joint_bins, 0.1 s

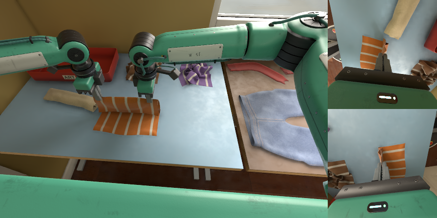R joints 94 7 -99 96 -87 81 -1, 505 87 110, 1 0 -100, -100 0 -1, 2. L joints 93 60 -99 118 88 -84 -32, 502 284 110, 0 1 -100, 100 0 0, 2. Torso joints 552. Base. Head 4 54. Camera 128 7 573, 58 4 -81, 7 -100 0

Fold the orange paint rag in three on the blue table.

128 128 128 128 128 128 128 7 128 128 128 128 128 128 128 7 128 128 128 128 128 128
